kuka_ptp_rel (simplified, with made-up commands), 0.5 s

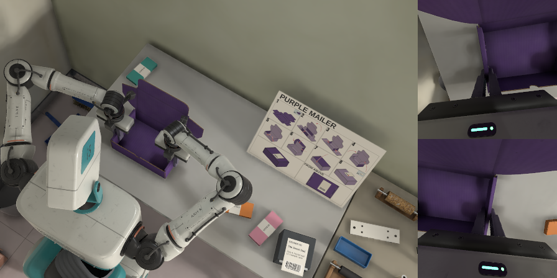R joints 123 26 -121 110 114 -67 71, 404 -104 40, 0 0 -100, 0 -100 0, 14. L joints 110 36 -105 115 -76 81 75, 388 125 45, 0 0 -100, -1 -100 0, 9. Torso joints 217. Base. Camera -180 -405 1686, 40 13 -91, 48 -87 9

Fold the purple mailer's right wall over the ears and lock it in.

R: PTP_REL {A1 -0.04, A2 0.30, A3 -0.21, A4 0.37, A5 -0.35, A6 0.21, A7 0.24}
R: GRIP(48.2)
L: GRIP(0.0)
